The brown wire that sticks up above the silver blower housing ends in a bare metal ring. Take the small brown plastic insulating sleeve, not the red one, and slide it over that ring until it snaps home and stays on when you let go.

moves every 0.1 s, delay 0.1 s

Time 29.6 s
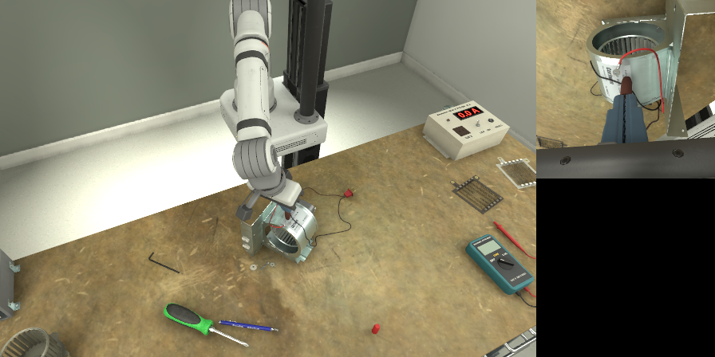C547 R509678385528594520417512555001e488597462

R501494504486500509500
R500494504484500510500
R498495504483500510500
R496495504483501511500
R496495504483501511500
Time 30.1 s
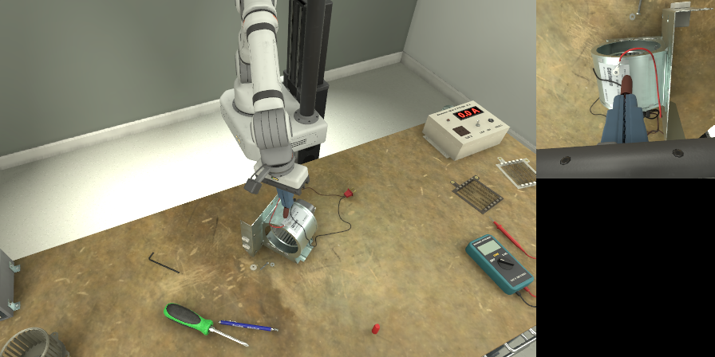C547 R509676386512599496415513552001e491585476

R496496503484500511500
R496497503484500511500
R495498503484501512500
R494498503484501512500
R493498503484501512500
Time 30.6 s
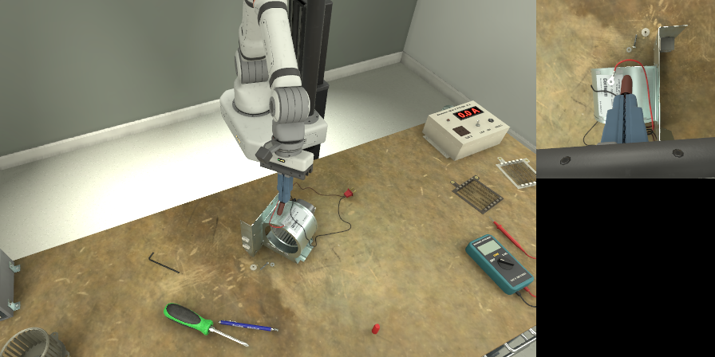C547 R506674388492594468413510549001e493577490

R493498503484501512500
R494498503484501513500
R494499503484501513500
R493500503484501513500
R492499503484502513500
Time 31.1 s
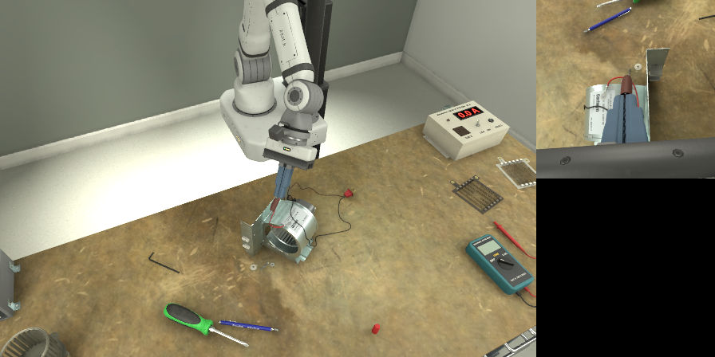C547 R503673389474578443412504547001e495575497

R493498503485502512500
R494498502487501511500
R495499501489501509500
R497499501493501505500
hold
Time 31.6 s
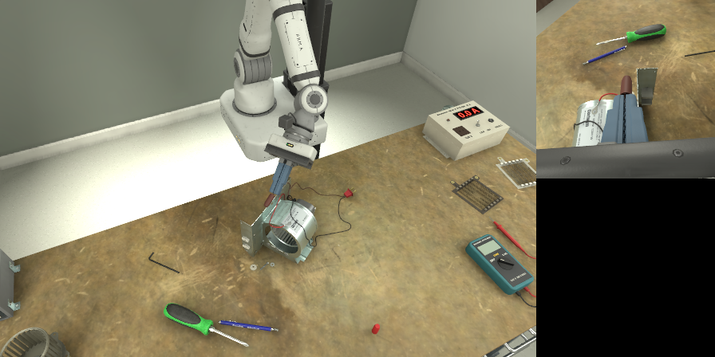C547 R501672390462560430412500547001e498575498

hold
R498501500500500501500
hold
hold
R500500500500500500500
hold
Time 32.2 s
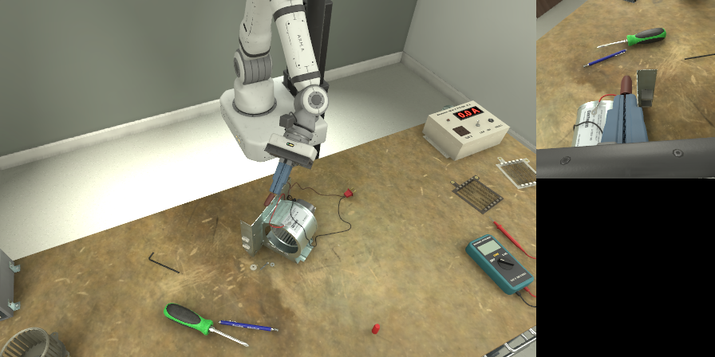C547 R501672391462560429412500547001e498575498

hold
hold
R499501500500501500533
hold
hold
R498500499500500501500
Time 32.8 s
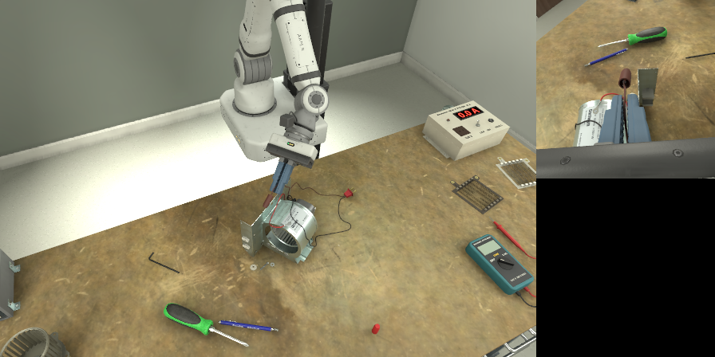C547 R502672391463560429412501547013e498575498

hold
hold
hold
hold
hold
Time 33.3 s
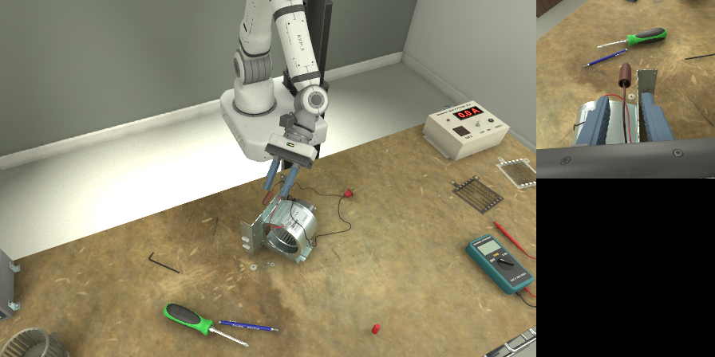C547 R501672390462560429412500547034e498575498

R500494502501501500500
R501487504502501499500
R503476506503501498500
R505467508505500497500
R506462510506500497500
